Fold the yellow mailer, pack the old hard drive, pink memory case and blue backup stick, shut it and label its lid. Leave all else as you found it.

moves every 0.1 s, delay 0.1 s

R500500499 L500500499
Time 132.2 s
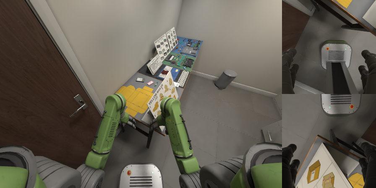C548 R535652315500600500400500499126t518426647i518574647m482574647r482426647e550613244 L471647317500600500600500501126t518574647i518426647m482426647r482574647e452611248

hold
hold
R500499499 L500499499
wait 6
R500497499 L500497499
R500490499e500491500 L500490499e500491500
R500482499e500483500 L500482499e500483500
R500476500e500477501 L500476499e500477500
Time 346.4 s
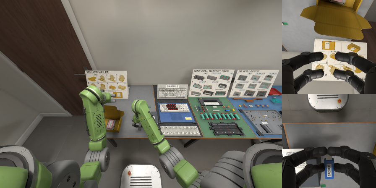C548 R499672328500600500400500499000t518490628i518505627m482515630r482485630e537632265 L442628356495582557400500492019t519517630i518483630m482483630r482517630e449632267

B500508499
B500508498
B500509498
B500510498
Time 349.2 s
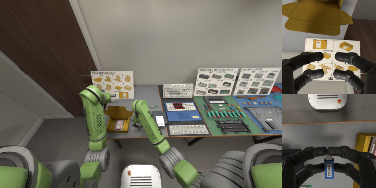C548 R499672328500600500400500499000t518490628i518505627m482515630r482485630e537632265 L442628356495582557400500492019t519517630i518483630m482483630r482517630e449632267

B500508498
B500507498
B500506499
B500504500
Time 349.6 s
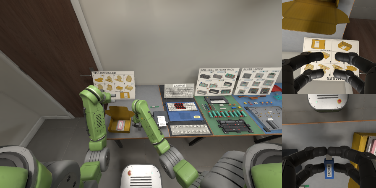C548 R499672328500600500400500499000t518490628i518505627m482515630r482485630e538632265 L442628356495582557400500492019t519517630i518483630m482483630r482517630e450632267

B500502500
hold
B500502499
B500503499
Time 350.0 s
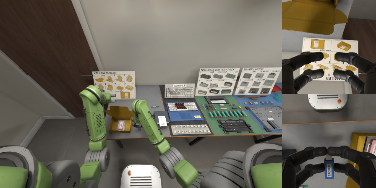C548 R499672328500600500400500499000t518490628i518505627m482515630r482485630e538632265 L442628356495582557400500492019t519517630i518483630m482483630r482517630e450632267

B500504499
B500506499
B500508499
B500508499
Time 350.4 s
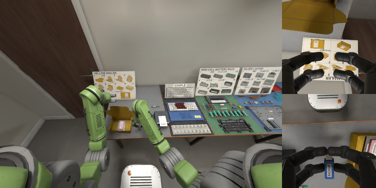C548 R499672328500600500400500499000t518490628i518505627m482515630r482485630e537632265 L442628356495582557400500492019t519517630i518483630m482483630r482517630e449632267

B500509499
B500510498
B500510498
B500510498
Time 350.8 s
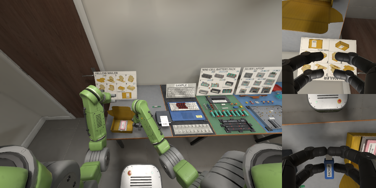C548 R499672328500600500400500499000t518490628i518505627m482515630r482485630e537632265 L442628356495582557400500492019t519517630i518483630m482483630r482517630e449632267

B501510498
B501510498
B500509499
B500508499
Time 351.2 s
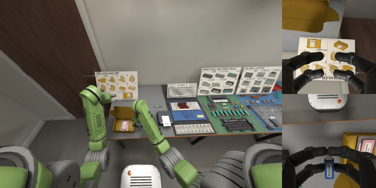C548 R499672328500600500400500499000t518490628i518505627m482515630r482485630e538632265 L442628356495582557400500492019t519517630i518483630m482483630r482517630e449632267

B500507499
B500505499
B500504499
hold
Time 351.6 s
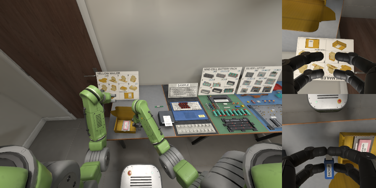C548 R499672328500600500400500499000t518490628i518505627m482515630r482485630e538632265 L442628356495582557400500492019t519517630i518483630m482483630r482517630e450632267

hold
B500501500
B500503500
B500505499
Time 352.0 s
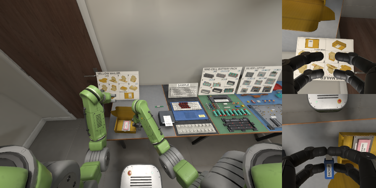C548 R499672328500600500400500499000t518490628i518505627m482515630r482485630e537632265 L442628356495582557400500492019t519517630i518483630m482483630r482517630e449632267

B500506499
B500507498
B500509498
B500510498
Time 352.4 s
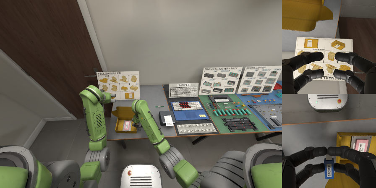C548 R499672328500600500400500499000t518490628i518505627m482515630r482485630e537632265 L442628356495582557400500492019t519517630i518483630m482483630r482517630e449632267

B500510499
B500510499
B500510498
B500510498
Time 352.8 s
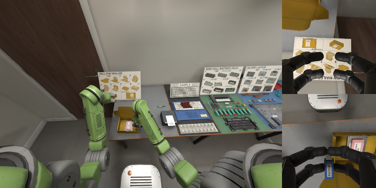C548 R499672328500600500400500499000t518490628i518505627m482515630r482485630e537632265 L442628356495582557400500492019t519517630i518483630m482483630r482517630e449632267

B500510498
B500509498
B500507499
B501506499
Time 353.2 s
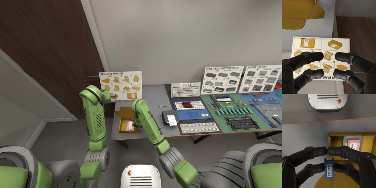C548 R499672328500600500400500499000t518490628i518505627m482515630r482485630e538632265 L442628356495582557400500492019t519517630i518483630m482483630r482517630e450632267

B501505499
B500504499
hold
hold
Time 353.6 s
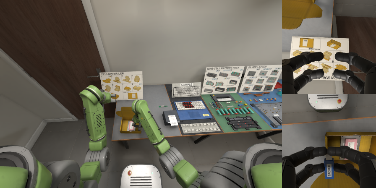C548 R499672328500600500400500499000t518490628i518505627m482515630r482485630e538632265 L442628356495582557400500492019t519517630i518483630m482483630r482517630e450632267

B500501500
B500503500
B500505499
B500507499
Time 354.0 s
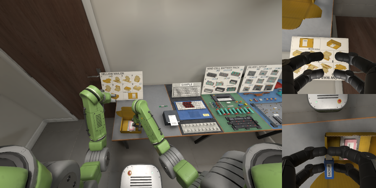C548 R499672328500600500400500499000t518490628i518505627m482515630r482485630e537632265 L442628356495582557400500492019t519517630i518483630m482483630r482517630e449632267

B500508498
B500509498
B500509498
B500510499
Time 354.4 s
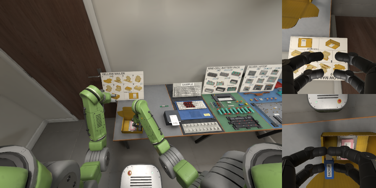C548 R499672328500600500400500499000t518490628i518505627m482515630r482485630e538632265 L442628356495582557400500492019t519517630i518483630m482483630r482517630e450632267

B500510499
B501510498
B501510498
B500510498
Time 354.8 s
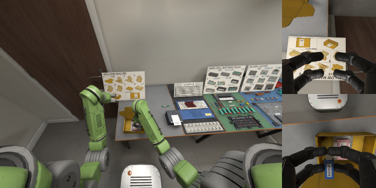C548 R499672328500600500400500499000t518490628i518505627m482515630r482485630e537632265 L442628356495582557400500492019t519517630i518483630m482483630r482517630e449632267

B500509498
B500508499
B500507499
B500505499
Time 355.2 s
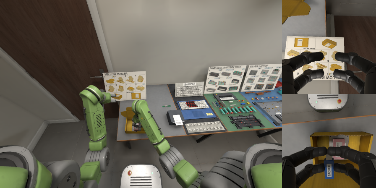C548 R499672328500600500400500499000t518490628i518505627m482515630r482485630e537632265 L442628356495582557400500492019t519517630i518483630m482483630r482517630e449632267

B500503499
B500502500
hold
B500502500
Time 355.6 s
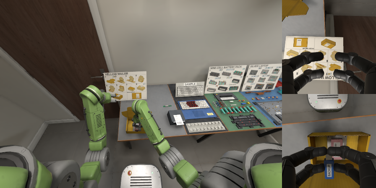C548 R499672328500600500400500499000t518490628i518505627m482515630r482485630e538632265 L442628356495582557400500492019t519517630i518483630m482483630r482517630e450632267

B500504499
B500507498
B500509498
B500510499
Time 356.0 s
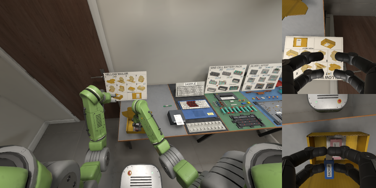C548 R498672328500600500400500499000t518490628i518505627m482515630r482485630e537632265 L442628356495582557400500492019t519517630i518483630m482483630r482517630e449632267

B500509499
B500508498
B500507498
B500506499
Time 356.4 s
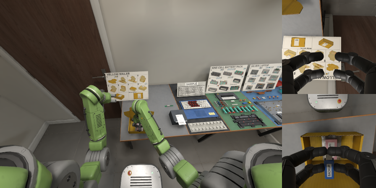C548 R499672328500600500400500499000t518490628i518505627m482515630r482485630e538632265 L442628356495582557400500492019t519517630i518483630m482483630r482517630e450632267

hold
hold
hold
hold
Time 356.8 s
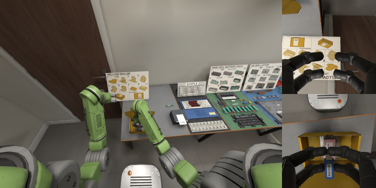C548 R499672328500600500400500499000t518490628i518505627m482515630r482485630e538632265 L442628356495582557400500492019t519517630i518483630m482483630r482517630e450632267

hold
hold
hold
hold
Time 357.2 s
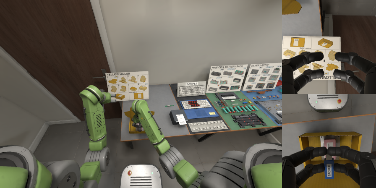C548 R499672328500600500400500499000t518490628i518505627m482515630r482485630e537632265 L442628356495582557400500492019t519517630i518483630m482483630r482517630e449632267

hold
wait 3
R499520503
R499539507
R499544506
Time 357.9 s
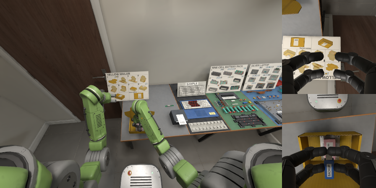C548 R499675329500600500400500499000t518490628i518505627m482515630r482485630e537634265 L442628356495582557400500492019t519517630i518483630m482483630r482517630e449632267

R500539502
R500529499
R501520498
R500509499
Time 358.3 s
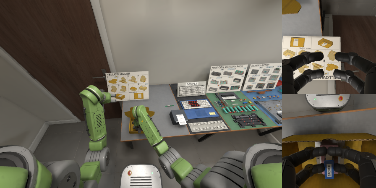C548 R498692330500600499400500499000t518490628i518505627m482515630r482485630e538638265 L442628356495582557400500492019t519517630i518483630m482483630r482517630e450632267

hold
Rt500497501i500504501m500497499r500503499
R501500499t500492502i500511502m500503500r500498500
Rt500489502i500516503m500506501r500494501
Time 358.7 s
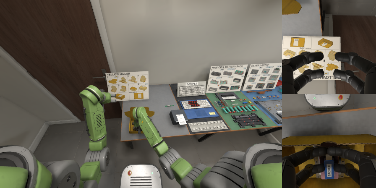C548 R498694330500600500400500499000t518490629i518505628m482515630r482484630e538638265 L442628356495582557400500492019t519517630i518483630m482483630r482517630e449632267

Rt500491501i500514502m500506500r500494500
Ri500508501r500495500
Rm500502500r500498500
hold
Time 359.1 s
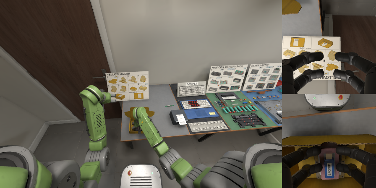C548 R498695330500600500400500499026t518478630i518521630m482521630r482479630e538638264 L442628356495582557400500492019t519517630i518483630m482483630r482517630e449632267

hold
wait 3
R501477499 L511492493499513501500t500498500i500501500m500501500r500499500
R501454500500499500500t500498500i500502500m500502500r500498500 L522486487498526502500t500496499i500505498m500505498r500495498
R503446503500497501500t500495500i500505500m500505500r500495500 L528492483497531502500t500499500i500501500m500501500r500499500
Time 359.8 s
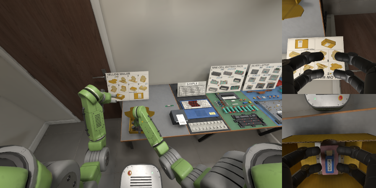C548 R498688330500600501400500499028t518478630i518522631m482522630r482478631e538638264 L445626354501583556400499505017t519516630i518483630m482484630r482516630e449631267

R508451505499494502500i500505500 L528504483497531502500t500497499i500505498m500505498r500495498
R522465503497483505500 L518520490497532502500t500501501i500499501m500499501r500502501
R535480500496471508500 L507534497497532502500
R542490498495466509500 L501541500497531502500
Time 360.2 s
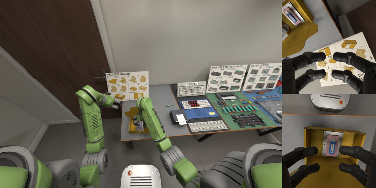C548 R507670332492600497404492474038t518473630i518527631m482527630r482473631e541632267 L455633349525586545416496554014t519515630i518485630m482486630r482514630e448630265

R542491498495465509500 L500542500498531502500r500501501
R541493500498465510500 L500542499498531503500
R538495504501465510500 L500541499498531503500
R533499512507466510500 L501541499498531502500
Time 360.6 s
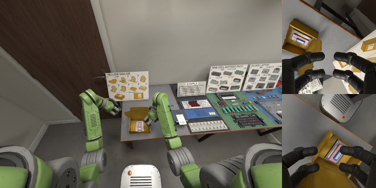C548 R521667332483598488426479436038t518473630i518527631m482527630r482473631e545627266 L455649349537588529445497583015t519516631i518484630m482485630r482516631e447631265

R528503520512468511500 L501541499497531503500
R525506524515469512500 L501541500498531503500
R524507526517470513500e511495508 L501538500498529503500e499499510
R525507526518471513500 L501523499499518502500
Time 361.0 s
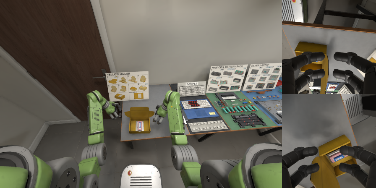C548 R533669341470595493469484406038t518473630i518527631m482527630r482473631e550625269 L456667348543590506488500599015t519516631i518484630m482485630r482515631e445630271

R523506524517473512500 L500507499
R514504514511483508500 L500500498
R505500504
L500498499500500500500
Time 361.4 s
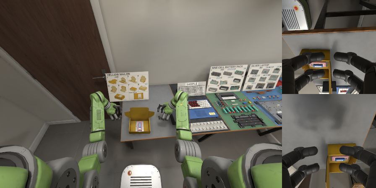C548 R540672349457590499501500400038t518473630i518527631m482527630r482473631e554624273 L456672348542591500499500600015t519516631i518484630m482485630r482515631e445630273

L499499499
hold
hold
hold
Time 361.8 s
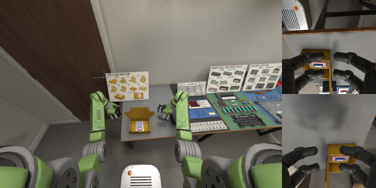C548 R540672349457590500501500400038t518473630i518527631m482527630r482473631e555624274 L456672348542591500499500600015t519516631i518484630m482485630r482515631e445630274

hold
R499500499 L500499500
hold
hold
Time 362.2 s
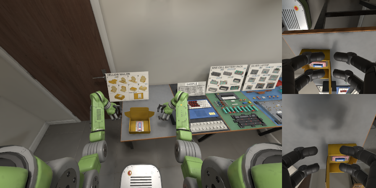C548 R540672349457590500501500400038t518473630i518527631m482527630r482473631e554624273 L456672348542591500499500600015t519516631i518484630m482485630r482515631e445630274

hold
R498498506500498500500e500502510 L518496500e505507502
R496496513500497500500 L536492502e510507502
R496496515500497500500 L544494502
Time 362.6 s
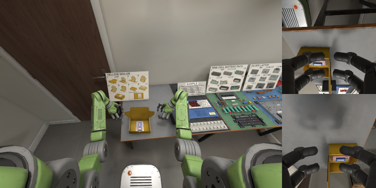C548 R539670352458591499503500400038t518473630i518527631m482527630r482473631e555623277 L463669349542591500499500600015t519516631i518484630m482485630r482515631e447630275

R496496515500497500500 L545496501
R494497513500497500500 L544499499
R493496511500496500500 L541499499t500497500i500502500m500502500r500497500
R492497509500496500500 L525500499t500494500i500505500m500504500r500495500
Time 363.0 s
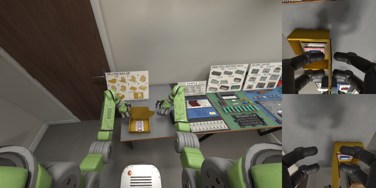C548 R536668358458590496508499400038t518473630i518527631m482527630r482473631e554620284 L482668349542591500499501600014t519515631i518485630m482485630r482515631e452631275

R491498509501496500500 L508499499r500495500
R489498505501496500500 Lt500496500i500505500m500504500r500495500
R488499501500495499500 Lt500497500i500505500m500504500r500495500
R487499499500495499500 Lt500497500i500505500m500504501r500495500
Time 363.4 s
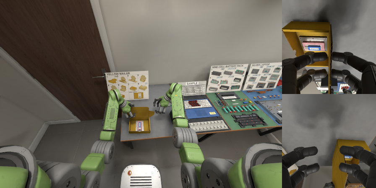C548 R533668361458591494514500401038t518473630i518527631m482527630r482473631e553618287 L484668349542591500499500600004t519509631i518490630m482489630r482510631e453631275

R488499497501494500500 Lt500496500i500505500m500504501r500495500
R490499489501491501500 Lt499498500i500499500m500505500r500500499
R491499481500487500500 Lt499494494i500511492m500511492r500489492
R489499478500488500500 Lt500487488i500522483m500521482r500479483
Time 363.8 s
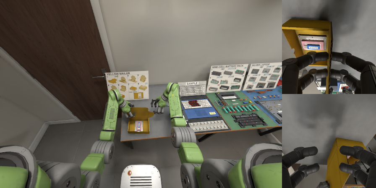C548 R528668358459591489526500403038t518473630i518527631m482527630r482473631e551618288 L484668349542591500499500600000t518507631i518492631m482492632r482507631e453631275

R488499479500492500500 Lt500482484i500528476m500527475r500472476
R486499481499496500500m500500501 Li500527478
R485499485 Lt500482486r500473478
R484500488
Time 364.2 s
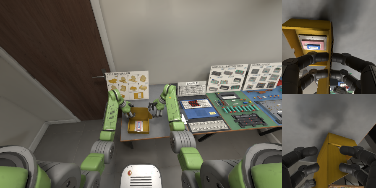C548 R523668350461591485536500407038t518473630i518527631m482526630r482473631e549618283 L484668349542591500499500600000t518506630i518493630m482493630r482506630e453631275

R485500491t500504500i500497500m500497500r500503500 Lr500473477
R488500494t500505500i500495500m500495500r500505500
R493499497500501500500i500495500m500495500r500505500
R494499498500508500500t500503500i500495500m500495500r500505500
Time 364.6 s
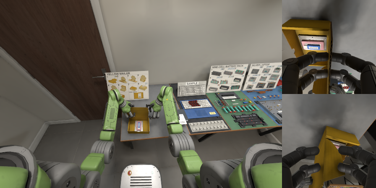C548 R517668347461591485535499406030t518477630i518523631m482523631r482477631e547620280 L484668350542591500499500600000t518506630i518493630m482493630r482506630e453631275

R492499498500515500500i500495500m500499500r500505500
R492499499501518500500t500502500i500495500m500501500r500505500
R493499499501518500500t500503500i500495500r500499500
R494500500500517500500t500503500i500495500
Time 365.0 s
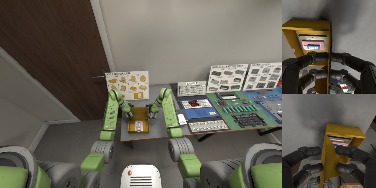C548 R514668347459591495512500401021t518480630i518517631m482523631r482481631e547624275 L484668350542591500499500600000t518506630i518493630m482493630r482506630e453631275

R495500500500515500500t500504500i500495500
R496500501500512499500t500504500i500495500r500499500 Lm500527474
R497499501500510498500i500495500
R497499501500508498500t500503500i500495500
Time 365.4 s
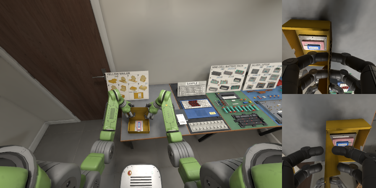C548 R512668348459591502495500400012t518484630i518512631m482523631r482479631e547626272 L484668350542591500499500600000t518506630i518493630m482493630r482506630e453631275

R497500501500505499500t500503500i500495500 Lt500487490i500522484m500522482r500478484
R497500501i500495500 Lt500495497i500509496m500509495r500492496
R497499502501498501500t500503500i500495500 Lt500501500i500500501m500499500r500500501
R498499502501493502500i500497500 Lt500501500i500499500r500501500
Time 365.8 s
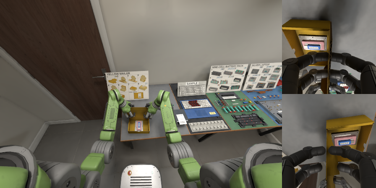C548 R511668349461592504489500401003t518487631i518506631m482523631r482479631e546627272 L484668350542591500499500600000t518506630i518493630m482493631r482506630e453631275

R499500502500490502500t500503500i500499500 Lt500502500i500498500m500498500r500502500
R499500501500492501500t500501498i500494496m500494497r500506497 Lt500502499i500498499m500498499r500502499
Rt500508493i500483487m500482490r500518490 Lt500506499i500495499m500494499r500506499
R500499499t500515488i500474477m500473483r500527483 Lt500511500i500489500m500489500r500512499
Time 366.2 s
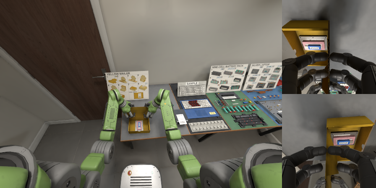C548 R510668350458591500500500400000t518489630i518504630m482520629r482482629e546626275 L484668350542591500499500600003t518509630i518491630m482491630r482509630e453631275

Rt500518487i500474476m500476484r500523484 Lt500515502i500485501m500485501r500517500
Rt500515489i500476480m500486493r500515492 Lt500513501i500486501m500487501
Rt500517487i500474476m500484491r500518489
Ri500473476
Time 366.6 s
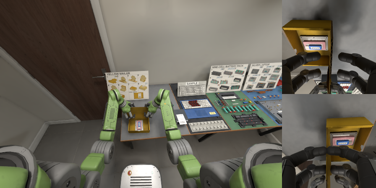C548 R511668350458591500500500400000t518490630i518504630m482509625r482489626e546626275 L484668350542591500499500600036t518526631i518474631m482475631r482526630e453631275

Rt500514488i500475478m500487492r500516490
Rt500516487i500473475m500484490r500518488
L498500499
Rm500484489 L493500499501499500500
L490500499
